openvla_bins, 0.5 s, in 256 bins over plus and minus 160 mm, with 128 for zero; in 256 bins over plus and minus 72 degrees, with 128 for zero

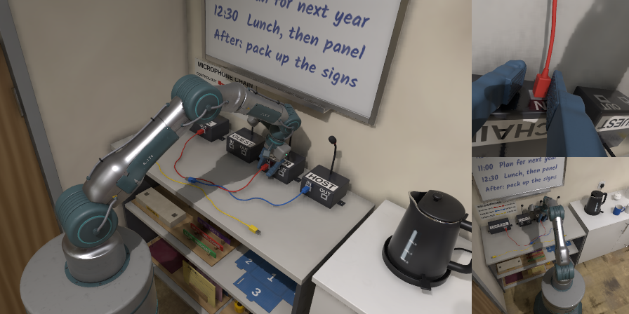R 98 32 1453, -28 64 72, -69 -65 31, 32. Base. Camera 1663, 3 -82 -57

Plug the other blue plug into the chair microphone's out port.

97 105 102 129 116 119 91 128 128 128
